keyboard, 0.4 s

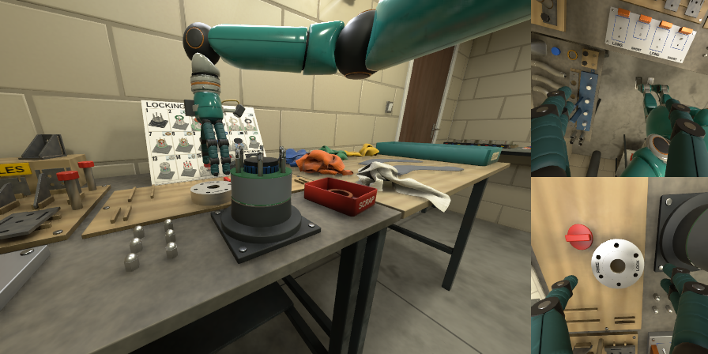R -124 74 407, 0 100 0, 50 0 -87, 119, tips 0 -69 146, 12 68 147, -12 67 147. L -460 -244 -172, 0 100 0, 77 0 64, 126, tips 0 75 145, 12 -74 147, -12 -74 147. Base. Head -40 15. Camera 1019, 0 26 97, 100 0 0

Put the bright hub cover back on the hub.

R> a3 f7 w2
